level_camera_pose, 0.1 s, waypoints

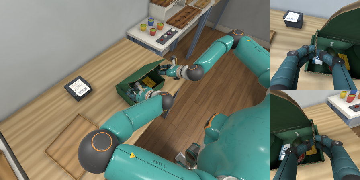R 141 592 539, -52 58 62, 81 10 58, 0, tips 0 -8 144, 12 5 146, -12 6 145. L -22 591 390, -56 58 59, 66 -12 74, 0, tips 0 8 145, 12 -6 145, -12 -6 146. Base. Camera 1564, -1 83 56, 100 1 0
R535648385448558562581510558000t500500500i500500500m500500500 L494648347444558559566488574000t500500500i500500500m500500500 B500500500

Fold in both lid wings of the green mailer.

R536650384445552565580511559001t500520489i500484491m500483491 L495650347441552562567488573000t500478487i500515492m500517491 B501501500
